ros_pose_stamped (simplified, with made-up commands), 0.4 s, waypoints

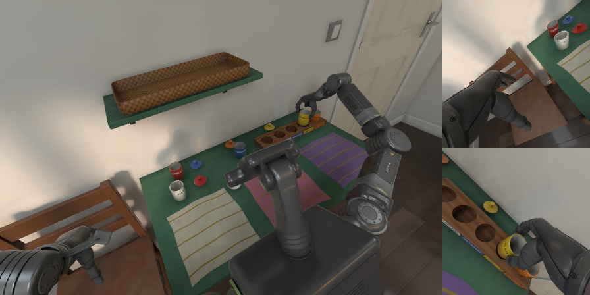R 623 -546 839, 1 0 -100, 98 18 1, 47, tips 15 17 124, 24 78 125, 6 79 125, -10 42 56, -22 42 51. L 384 411 924, 0 0 -100, -100 0 0, 96, tips 15 12 123, 21 -106 124, 4 -106 125, -13 -107 122, -28 -104 102. Base. Camera 46 190 1416, 69 -30 -66, -48 -87 -10
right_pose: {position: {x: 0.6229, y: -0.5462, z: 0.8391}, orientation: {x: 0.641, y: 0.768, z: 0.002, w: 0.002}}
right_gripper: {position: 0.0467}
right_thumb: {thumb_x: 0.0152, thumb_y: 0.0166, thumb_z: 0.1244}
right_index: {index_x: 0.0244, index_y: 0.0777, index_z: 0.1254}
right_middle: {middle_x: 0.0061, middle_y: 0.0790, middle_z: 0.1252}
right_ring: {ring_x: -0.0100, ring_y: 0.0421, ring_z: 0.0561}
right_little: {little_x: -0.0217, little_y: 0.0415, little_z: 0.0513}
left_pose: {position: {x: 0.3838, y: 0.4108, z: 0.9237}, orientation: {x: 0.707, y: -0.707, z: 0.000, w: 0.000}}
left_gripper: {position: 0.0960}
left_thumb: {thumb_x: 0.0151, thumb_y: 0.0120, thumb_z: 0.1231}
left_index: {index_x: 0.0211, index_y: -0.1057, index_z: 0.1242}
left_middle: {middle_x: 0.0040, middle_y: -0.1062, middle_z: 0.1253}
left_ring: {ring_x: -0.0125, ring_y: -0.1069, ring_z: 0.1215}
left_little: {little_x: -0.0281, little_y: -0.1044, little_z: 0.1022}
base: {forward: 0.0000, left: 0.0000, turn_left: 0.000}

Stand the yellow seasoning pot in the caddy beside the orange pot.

right_pose: {position: {x: 0.6228, y: -0.5469, z: 0.8288}, orientation: {x: 0.641, y: 0.768, z: 0.002, w: 0.002}}
right_gripper: {position: 0.0319}
right_thumb: {thumb_x: 0.0168, thumb_y: 0.0343, thumb_z: 0.1213}
right_index: {index_x: 0.0229, index_y: 0.0676, index_z: 0.1244}
right_middle: {middle_x: 0.0061, middle_y: 0.0719, middle_z: 0.1238}
right_ring: {ring_x: -0.0105, ring_y: 0.0417, ring_z: 0.0566}
right_little: {little_x: -0.0212, little_y: 0.0411, little_z: 0.0516}
left_pose: {position: {x: 0.3839, y: 0.4108, z: 0.9236}, orientation: {x: 0.707, y: -0.707, z: 0.000, w: 0.000}}
